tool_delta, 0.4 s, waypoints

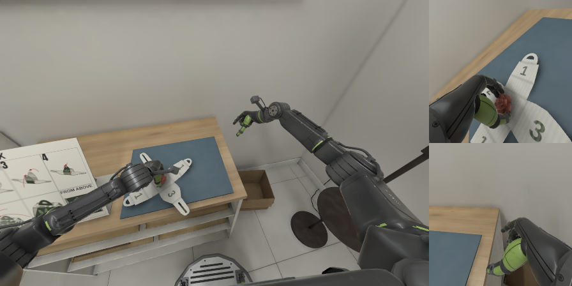R 111 476 568, -61 78 -11, -6 9 99, 58, tips 15 -3 124, 15 96 126, 6 44 74, -10 40 66, -21 39 60. L -232 557 330, -1 100 3, 24 3 -97, 44, tips 15 -16 124, 24 -76 125, 6 -74 125, -10 -41 61, -22 -41 55. Base. Camera 586, 0 72 70, 100 0 0

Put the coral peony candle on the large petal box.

R500500500500500500499t500500500i500500500m500500500r500500500l500500500 L499501506500500500485t501496499i500503500m500501500r500500500l500501500 B500500500
